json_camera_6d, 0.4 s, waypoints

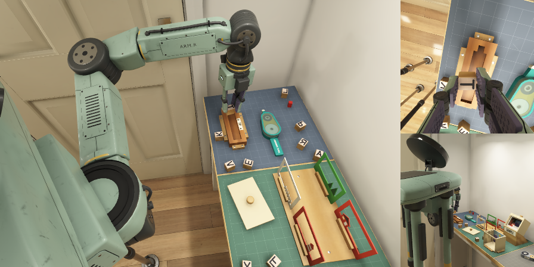R 96 -88 725, -2 60 80, 94 -26 22, 25. Camera 635, -6 -59 -80
{"arm": {"position": [0.096, -0.088, 0.725], "rotation": [-0.343, -0.753, 0.562, 0.939, -0.261, 0.223], "gripper": 0.025}}

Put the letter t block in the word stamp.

{"arm": {"position": [0.121, -0.024, 0.706], "rotation": [-0.121, -0.794, 0.596, 0.990, -0.053, 0.130], "gripper": 0.016}}
